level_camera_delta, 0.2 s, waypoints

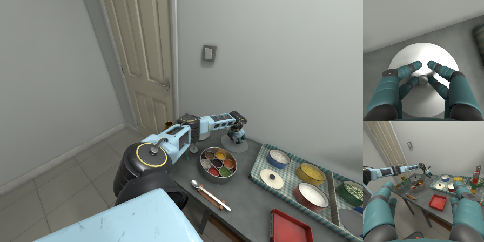R 361 252 -146, -6 15 99, 97 26 2, 112, tips 19 -66 131, 19 66 131, -19 66 131, -19 -66 131. L 365 571 577, 35 90 24, 55 0 -83, 9, tips 19 15 130, 19 -11 128, -19 -17 131, -19 17 131. Base. Head 66 36. Camera 1400, 0 59 81, 100 0 0

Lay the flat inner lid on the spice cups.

R500500501i500500500m500500500r500500500 L500488500500500500491t500483492i500523487m500530484r500470484 B500500500 E495502
